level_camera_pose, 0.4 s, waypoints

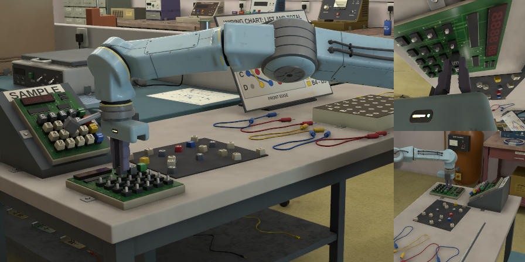R -160 345 1235, 0 100 -1, -66 0 75, 14. Camera 1259, 0 23 97, 100 2 0
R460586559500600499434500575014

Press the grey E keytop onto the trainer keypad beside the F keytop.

R459593559500600499434500575000
